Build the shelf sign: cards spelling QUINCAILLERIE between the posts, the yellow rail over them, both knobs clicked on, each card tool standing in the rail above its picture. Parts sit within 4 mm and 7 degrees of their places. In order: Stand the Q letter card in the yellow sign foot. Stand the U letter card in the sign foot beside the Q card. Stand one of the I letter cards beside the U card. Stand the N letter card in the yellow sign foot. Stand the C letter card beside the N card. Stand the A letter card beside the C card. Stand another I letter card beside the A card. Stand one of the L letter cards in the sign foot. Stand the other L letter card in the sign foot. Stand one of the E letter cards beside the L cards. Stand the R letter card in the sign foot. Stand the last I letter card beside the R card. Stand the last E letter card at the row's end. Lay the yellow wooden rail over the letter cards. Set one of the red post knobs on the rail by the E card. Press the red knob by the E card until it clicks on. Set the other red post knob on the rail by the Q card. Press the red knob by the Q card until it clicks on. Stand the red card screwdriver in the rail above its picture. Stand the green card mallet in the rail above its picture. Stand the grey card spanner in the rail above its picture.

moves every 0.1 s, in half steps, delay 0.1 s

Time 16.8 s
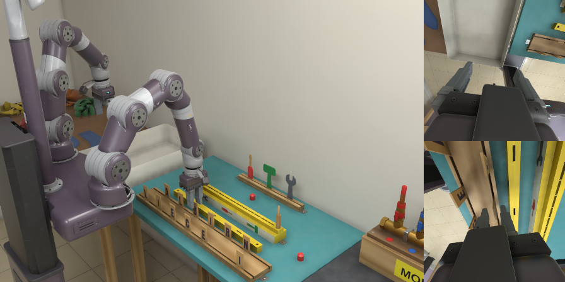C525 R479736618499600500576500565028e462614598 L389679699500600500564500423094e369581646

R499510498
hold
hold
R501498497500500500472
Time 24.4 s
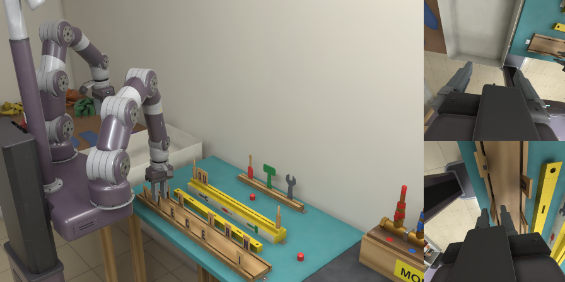C525 R445738633493600495576509564028e442616613 L388679699500600500564500423094e369582646

R501498497500500500472
hold
hold
R498500496
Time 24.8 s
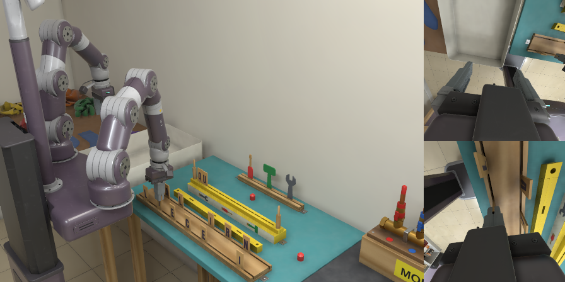C525 R445738634493600494576509564003e442616613 L388679699500600500564500423094e369582646

R498496496
R501478497
R504454500
R511426504
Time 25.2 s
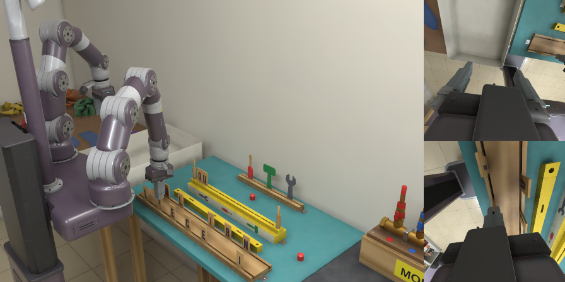C525 R445736634493600495576509564003e441615612 L389679699500600500564500423094e369582646

R521410508502500499500
R548416518504500498500
R573438527505500498500
R592468534507500497500
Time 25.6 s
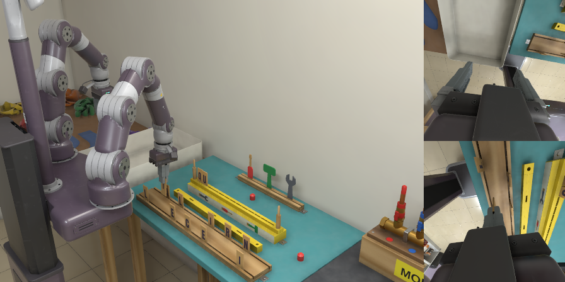C525 R452719637494600497576507564003e442604604 L388679699500600500564500423094e369582646

R600490537506500495500
R602500538508500494500
R602504538510500493500
R601504540512500492500
